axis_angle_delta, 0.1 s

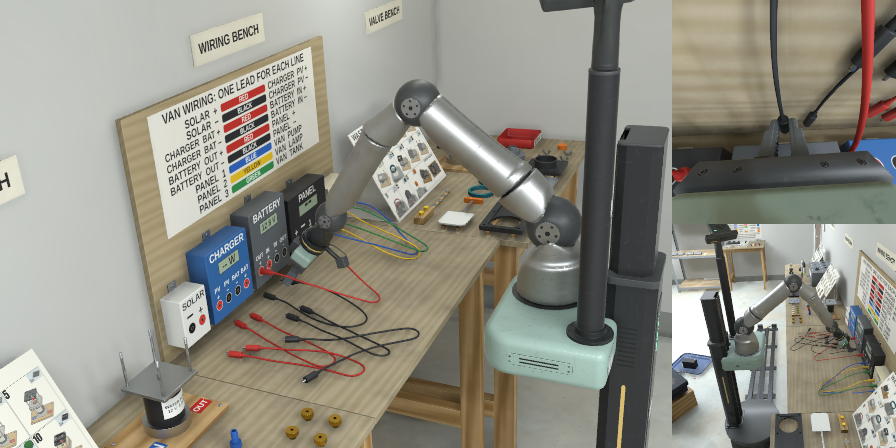R 685 22 40, 58 3 -81, -6 100 0, 13. Base. Camera -273 1567 951, 43 -81 -39, -90 -44 -8

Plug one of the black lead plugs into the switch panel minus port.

position: -1.6 -0.6 4.2; rotation: 0.02 0.22 -0.97 0.3; gripper: 0.0
base: 0.0 0.0 0.0
